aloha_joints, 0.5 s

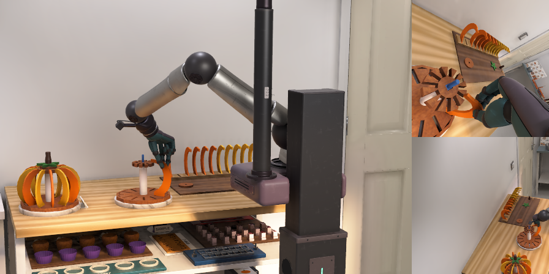R joints -81 55 -49 83 -1 67 87, 451 303 146, -13 -17 -98, 68 -73 4, 3, tips 15 38 125, 24 55 126, 6 56 125, -10 41 62, -21 40 56. Torso joints 771. Base. Camera -1805 968 637, 93 -34 -17, -34 -94 0
[-1.415, 0.955, -0.853, 1.440, -0.019, 1.174, 1.520, 0.03, 0.015, 0.038, 0.125, 0.024, 0.055, 0.126, 0.006, 0.056, 0.125, -0.010, 0.041, 0.062, -0.021, 0.040, 0.056, 0.771, 0.000, 0.000, 0.000]

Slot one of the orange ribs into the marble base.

[-1.384, 0.973, -0.833, 1.396, -0.022, 1.217, 1.476, 0.00, 0.016, 0.044, 0.123, 0.023, 0.052, 0.125, 0.006, 0.054, 0.124, -0.010, 0.041, 0.062, -0.021, 0.040, 0.056, 0.771, 0.000, 0.000, 0.000]
